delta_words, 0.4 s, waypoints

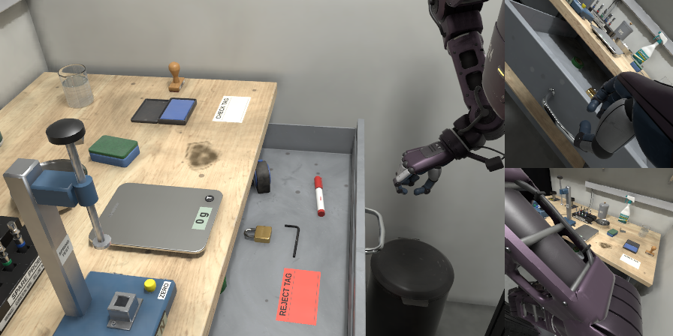R 286 640 738, -23 97 -4, -96 -24 -13, 6, tips 15 26 90, 15 53 92, 5 36 62, -9 34 55, -18 33 50. Camera 786, -3 60 80, 100 4 0

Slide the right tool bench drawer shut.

R right 17 down 87 near 2 ccw 1 open 1t500500500i500500500m500500499r500500499l500500499
